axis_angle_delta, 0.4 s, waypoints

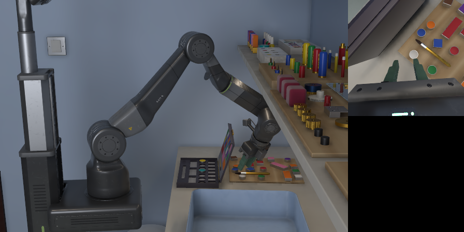R 565 156 78, -30 41 -86, 81 58 0, 34. Base. Camera 182 -1568 731, 7 97 -25, 100 -7 -2

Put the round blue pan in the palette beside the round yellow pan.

position: 0.5 10.3 -1.4; rotation: 0.31 0.23 0.92 4.3
base: 0.0 0.0 0.0
